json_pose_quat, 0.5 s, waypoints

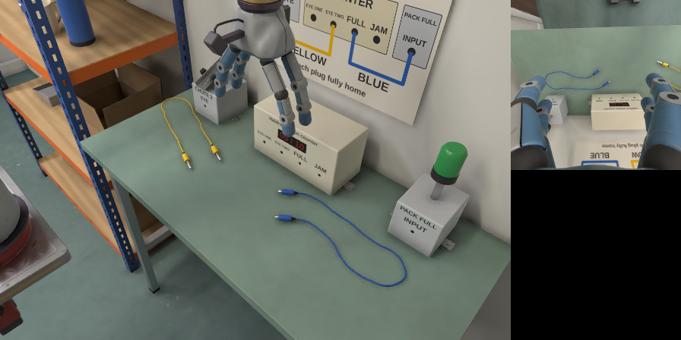R 686 -301 351, 0 0 -100, 0 100 0, 126, tips 18 -74 147, 18 74 147, -18 74 147, -18 -74 147. Camera 311 -670 693, 51 52 -68, 71 -71 -1
{"arm": {"position": [0.686, -0.301, 0.351], "rotation": [0.000, 0.000, 1.000, 0.000], "gripper": 0.126, "thumb": [0.018, -0.074, 0.147], "index": [0.018, 0.074, 0.147], "middle": [-0.018, 0.074, 0.147], "ring": [-0.018, -0.074, 0.147]}}

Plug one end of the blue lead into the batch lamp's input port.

{"arm": {"position": [0.676, -0.339, 0.351], "rotation": [0.000, 0.028, 1.000, 0.000]}}
